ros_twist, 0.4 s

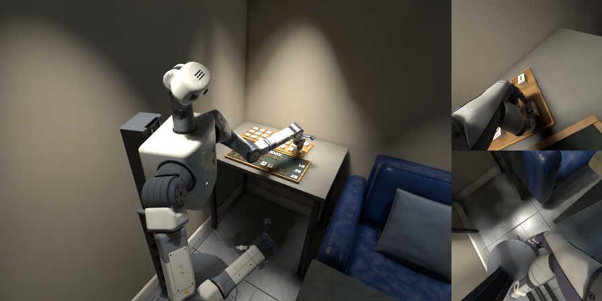R 286 -30 722, -74 26 -62, 67 25 -70, 96, tips 15 -12 123, 21 106 124, 4 106 125, -13 107 122, -28 104 102. L 490 736 789, 0 2 -100, -33 -94 -2, 18, tips 15 -24 124, 15 -70 125, 6 -44 71, -10 -41 63, -21 -40 57. Base. Camera 371 -681 1672, -21 81 -54, 97 24 -2

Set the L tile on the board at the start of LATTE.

right_twist: {linear: {x: 0.000, y: 0.000, z: 0.000}, angular: {x: 0.00, y: 0.00, z: 0.00}}
right_gripper: {position: 0.096}
right_thumb: {thumb_x: 0.000, thumb_y: 0.000, thumb_z: 0.000}
right_index: {index_x: 0.000, index_y: 0.000, index_z: 0.000}
right_middle: {middle_x: 0.000, middle_y: 0.000, middle_z: 0.000}
right_ring: {ring_x: 0.000, ring_y: 0.000, ring_z: 0.000}
right_little: {little_x: 0.000, little_y: 0.000, little_z: 0.000}
left_twist: {linear: {x: -0.080, y: -0.055, z: 0.063}, angular: {x: 0.00, y: 0.00, z: 0.00}}
left_gripper: {position: 0.003}
left_thumb: {thumb_x: -0.002, thumb_y: -0.002, thumb_z: -0.001}
left_index: {index_x: 0.000, index_y: 0.003, index_z: -0.001}
left_middle: {middle_x: 0.000, middle_y: 0.000, middle_z: -0.007}
left_ring: {ring_x: 0.000, ring_y: 0.000, ring_z: -0.007}
left_little: {little_x: -0.001, little_y: 0.000, little_z: -0.004}
cmd_vel: {linear: {x: 0.000, y: 0.000}, angular: {z: 0.000}}
